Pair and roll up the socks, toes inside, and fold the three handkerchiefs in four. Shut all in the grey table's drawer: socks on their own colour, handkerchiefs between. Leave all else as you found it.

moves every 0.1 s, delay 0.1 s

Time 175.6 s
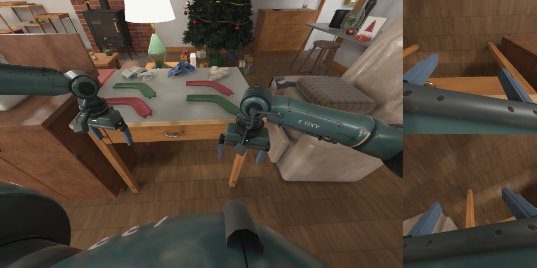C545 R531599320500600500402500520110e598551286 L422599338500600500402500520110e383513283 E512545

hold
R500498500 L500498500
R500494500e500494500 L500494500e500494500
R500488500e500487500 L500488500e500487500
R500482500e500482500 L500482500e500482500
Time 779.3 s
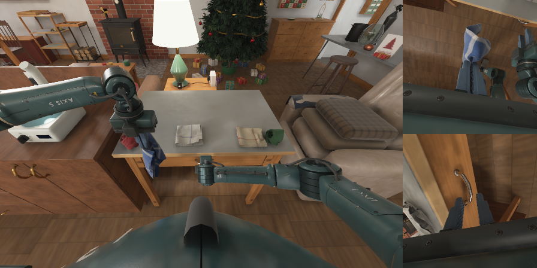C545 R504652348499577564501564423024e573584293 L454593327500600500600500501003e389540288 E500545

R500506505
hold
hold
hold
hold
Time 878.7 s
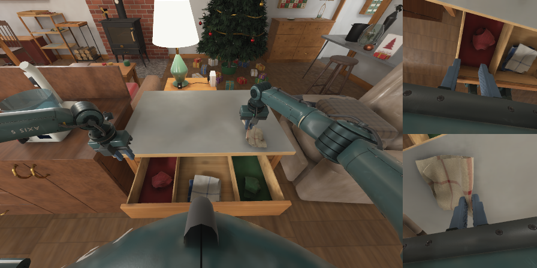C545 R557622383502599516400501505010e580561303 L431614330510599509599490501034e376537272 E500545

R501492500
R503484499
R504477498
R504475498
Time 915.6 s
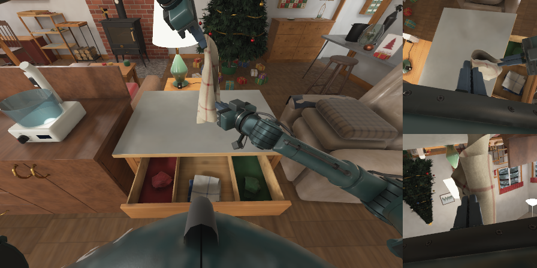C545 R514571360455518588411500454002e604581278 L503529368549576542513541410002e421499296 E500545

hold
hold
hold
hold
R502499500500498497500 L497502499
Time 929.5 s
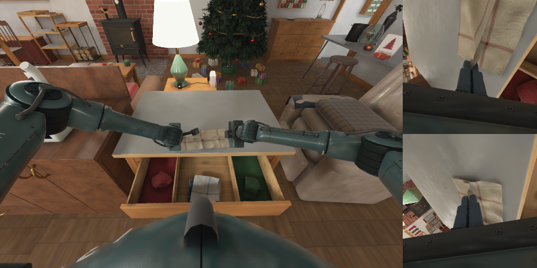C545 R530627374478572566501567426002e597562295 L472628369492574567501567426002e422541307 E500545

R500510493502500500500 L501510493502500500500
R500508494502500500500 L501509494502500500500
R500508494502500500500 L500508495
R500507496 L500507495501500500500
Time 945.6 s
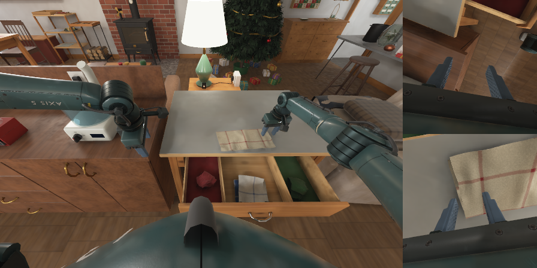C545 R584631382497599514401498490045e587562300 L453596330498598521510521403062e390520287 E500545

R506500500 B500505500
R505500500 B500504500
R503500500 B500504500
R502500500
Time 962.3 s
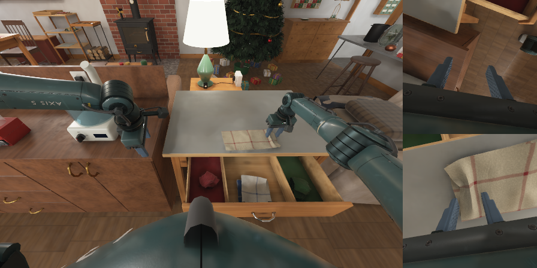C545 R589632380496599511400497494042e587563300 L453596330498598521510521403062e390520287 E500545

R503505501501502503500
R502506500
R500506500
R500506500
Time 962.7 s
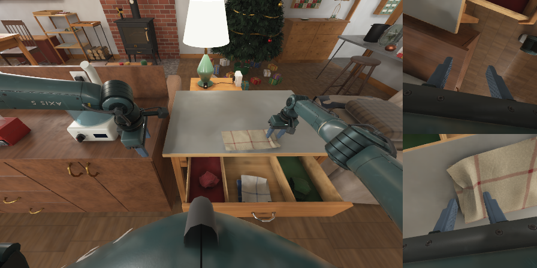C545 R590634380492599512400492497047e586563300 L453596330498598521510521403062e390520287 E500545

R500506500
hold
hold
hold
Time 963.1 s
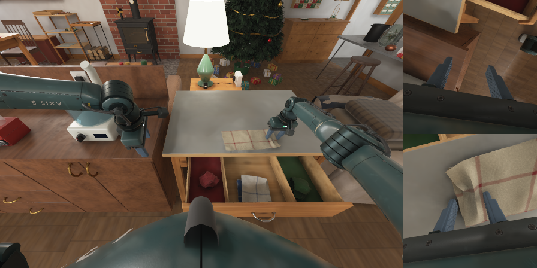C545 R590636380492599512400492497047e584564301 L453596330498598521510521403062e390520287 E500545

R500501500
R500502500
hold
hold
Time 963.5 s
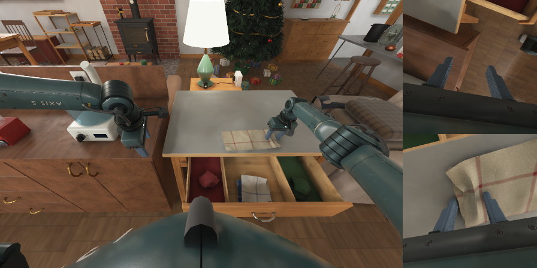C545 R590637380492599512400492497047e584564301 L453596330498598521510521403062e390520287 E500545

R499501501500500500495
R498501501
R496501500500500500495
R497501500
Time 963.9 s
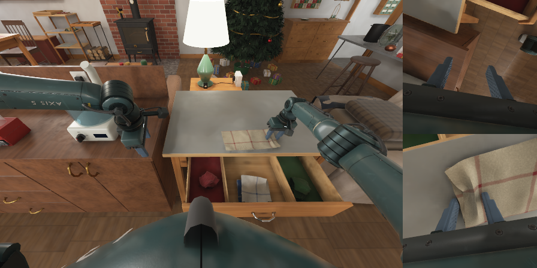C545 R590637380492599512400492497038e582564302 L453596330498598521510521403062e390520287 E500545

R497501500500500498495
R496502500500500497500
R498502499500500497495
R498502499500501497500
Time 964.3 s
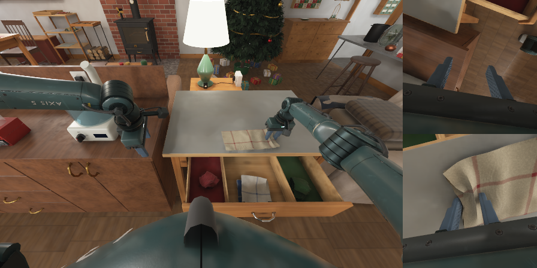C545 R588637380495599512400496497029e584564301 L453596330498598521510521403062e390520287 E500545

R499502499500501497497
R498502500
hold
hold
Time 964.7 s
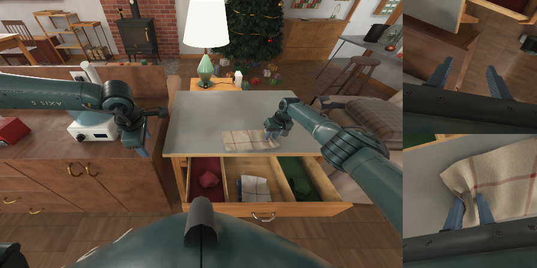C545 R588637380498599512400499498025e584565301 L453596330498598521510521403062e390520287 E500545

hold
R499502499500500500495
R498502499
R499502499500500500495
R498502500
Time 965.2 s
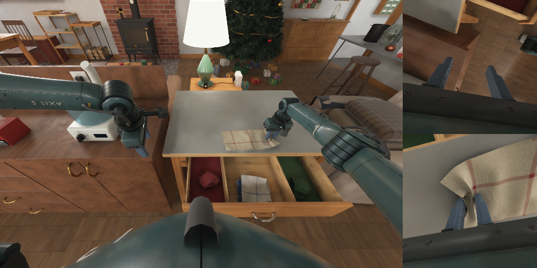C545 R587637380498599513400499498020e585565300 L453596330498598521510521403062e390520287 E500545

R499502500500500499495
R498502500
R499502499499500500497e500497501
R498503499e498497502
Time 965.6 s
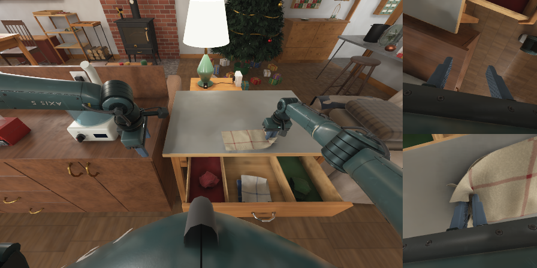C545 R586637380499599513400499498010e585566300 L453596330498598521510521403062e390520287 E500545

R499502500500500500497
R498502500
hold
hold
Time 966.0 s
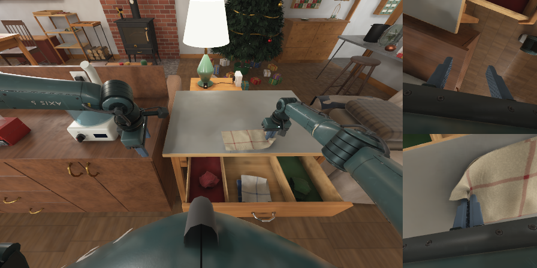C545 R585637380499599512400499497003e585565301 L453596330498598521510521403062e390520287 E500545

hold
R500501499
R500499499
R500495499
R499490500
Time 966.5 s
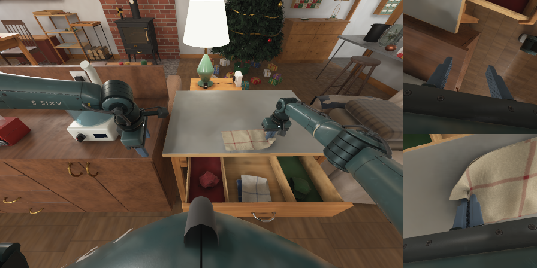C545 R585637380499599512400499497003e586565300 L453596330498598521510521403062e390520287 E500545

R497485500500500499500
R497483499
R498485499
R499488500
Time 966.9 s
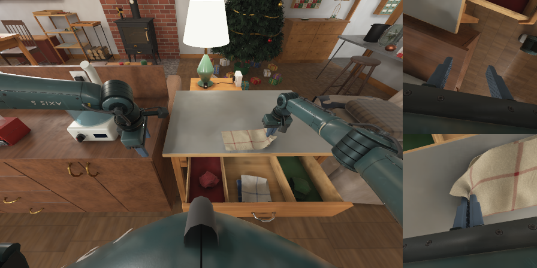C545 R584630380500599512400500497003e589563299 L453596330498598521510521403062e390520287 E500545

R499493500
hold
hold
hold
R495496500500500499500
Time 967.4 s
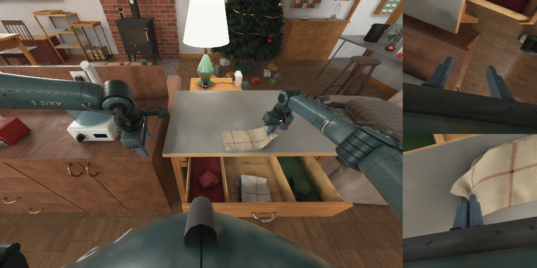C545 R584628379499599512400500498003e591562299 L453596330498598521510521403062e390520287 E500545

R491491500500500497500
R488487499500500496500
R487486499500500496500
R486487499500500496500
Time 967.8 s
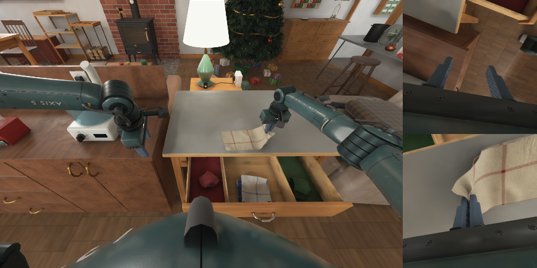C545 R580624379504599512400504497003e591561299 L453596330498598521510521403062e390520287 E500545

R484488499500500496500
R483490500500499495500
R483492500500499495500
R483493499500500494500
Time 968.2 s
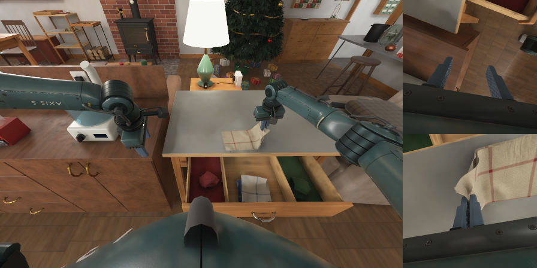C545 R572619379511599512401512497003e589559301 L453596330498598521510521403062e390520287 E500545

R482494499501500494500
R481495500501500493500
R482497500500500493500e486495506
R481500499500500493500
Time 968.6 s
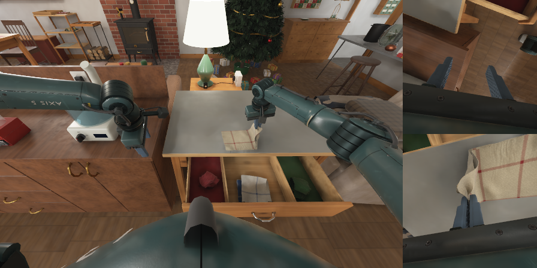C545 R565616379520597513402520497003e586559302 L453596330498598521510521403062e390520287 E500545

R481502499500500493500
R480504499501500492500
R480505499501500492500
R481507499501499492500
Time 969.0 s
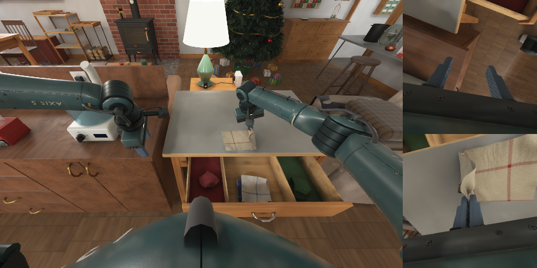C545 R556618378530594514405531497003e578558305 L453596330498598521510521403062e390520287 E500545

R484508500500499493500
R486508500500500493500
R487509499501500493500
R488510499501500493500
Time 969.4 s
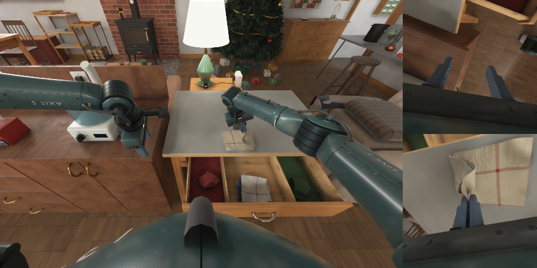C545 R549621378541590514409541497003e567560307 L453596330498598521510521403062e390520287 E500545

R489511499501500494500
R490511500501500494500
R492511500500500495500
R493510500500500496500
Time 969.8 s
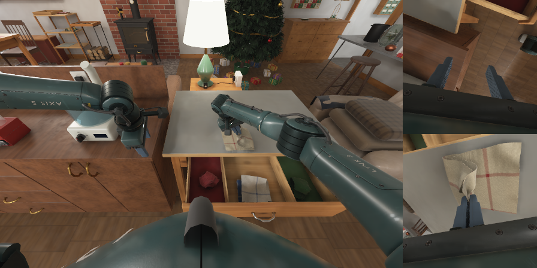C545 R545626377549586515413550498003e558562307 L453596330498598521510521403062e390520287 E500545

R494510500501500496500
R495510500501499496500
R495510499500499496500
R496508500500500497500
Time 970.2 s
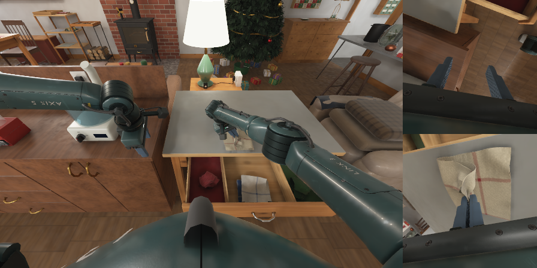C545 R542631377554583516416555498003e548564305 L453596330498598521510521403062e390520287 E500545

R497506500
R499503500501500499500
hold
hold
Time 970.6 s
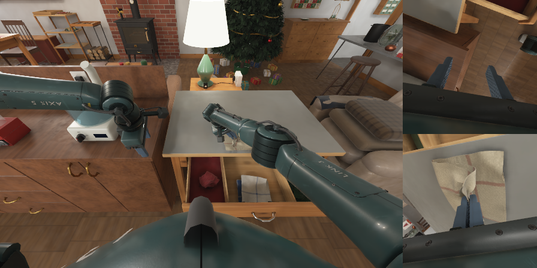C545 R541633377556581517418557498003e542565304 L453596330498598521510521403062e390520287 E500545

hold
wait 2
R498500500499499505540
R496500500498499510540
R495499500498499513540
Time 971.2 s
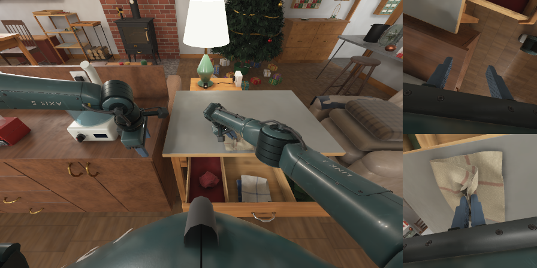C545 R541633377552584516415553497011e544565304 L453596330498598521510521403062e390520287 E500545

R493499500498498515540
R492499500499498516540
R492500499498498516540
R492500499498498515538e520499500
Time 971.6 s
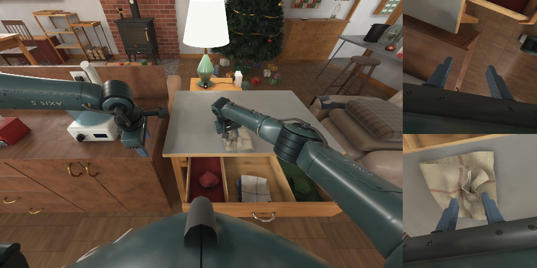C545 R538632377531594515406532494047e557565306 L453596330498598521510521403062e390520287 E500545

R493500500498499514500e516498500
R494500500499499512500
R495501500499499510500
R497500500499499507500
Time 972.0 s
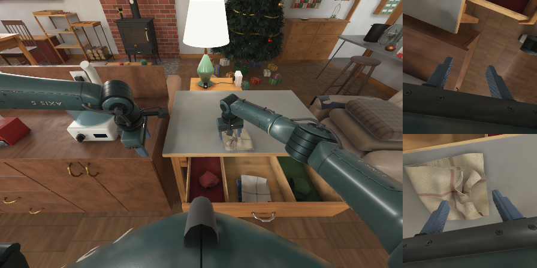C545 R535632377512598514401513491080e564565305 L453596330498598521510521403062e390520287 E500545

R499500500499499505500
hold
R501500500500500501500
hold
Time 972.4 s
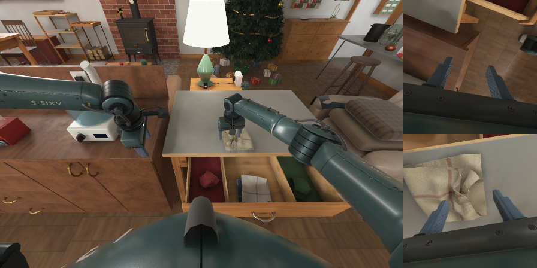C545 R534632377506599513401507490080e566565305 L453596330498598521510521403062e390520287 E500545

hold
R501493500500500500460
R503487500500500500460
R505486500500500500460
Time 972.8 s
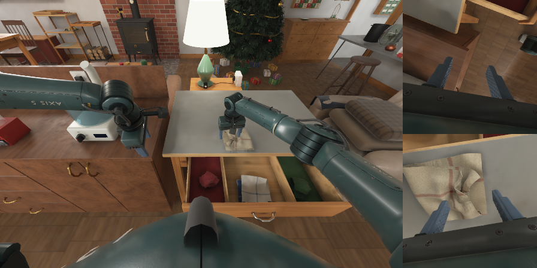C545 R535629377505599513401507490069e568564305 L453596330498598521510521403062e390520287 E500545

R506489500500500500460
R508493500499499501460
R511497499498497502460
R516500499497495503466
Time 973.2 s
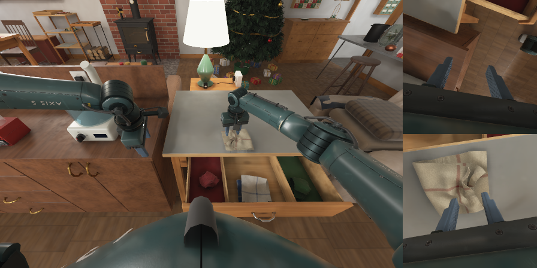C545 R539626377504599512401505488033e572563305 L453596330498598521510521403062e390520287 E500545

R519501498496492504500
R521502498495491504500
R521502498495491503500
R519501498496492503500
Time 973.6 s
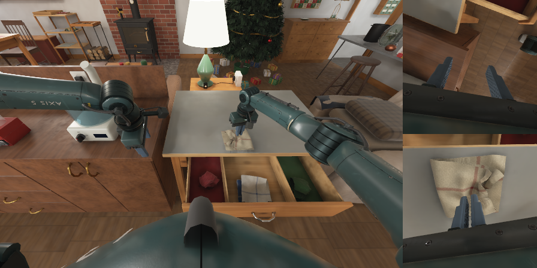C545 R547626376497600505403499475006e576563304 L453596330498598521510521403062e390520287 E500545

R516502499497492502500
R514507499498493501500
R511511500499494500500
R509514500500496500500
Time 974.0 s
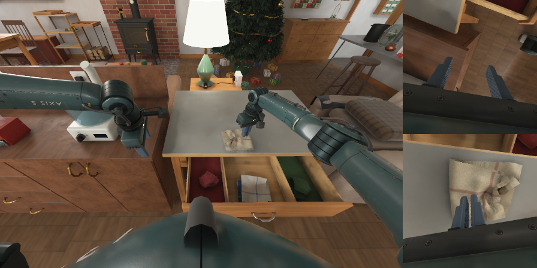C545 R553628376495600502406496466006e577563304 L453596330498598521510521403062e390520287 E500545

R506514500500497500500
R504509500500498500500
hold
hold
